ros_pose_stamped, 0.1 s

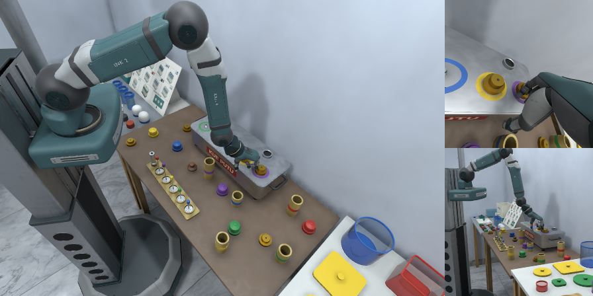R 581 -2 142, 0 0 -100, 100 -3 0, 36, tips 15 9 125, 17 76 126, 6 44 74. Camera 330 -589 900, 17 68 -72, 98 -18 6
pose: {position: {x: 0.5813, y: -0.0015, z: 0.1423}, orientation: {x: 0.719, y: 0.695, z: 0.002, w: 0.001}}
gripper: {position: 0.0364}
thumb: {thumb_x: 0.0152, thumb_y: 0.0087, thumb_z: 0.1246}
index: {index_x: 0.0172, index_y: 0.0764, index_z: 0.1259}
middle: {middle_x: 0.0065, middle_y: 0.0437, middle_z: 0.0743}

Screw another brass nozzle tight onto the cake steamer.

pose: {position: {x: 0.5989, y: 0.0113, z: 0.1413}, orientation: {x: 0.712, y: 0.702, z: 0.002, w: 0.000}}
gripper: {position: 0.0411}
thumb: {thumb_x: 0.0154, thumb_y: 0.0082, thumb_z: 0.1246}
index: {index_x: 0.0172, index_y: 0.0864, index_z: 0.1259}
middle: {middle_x: 0.0065, middle_y: 0.0438, middle_z: 0.0736}
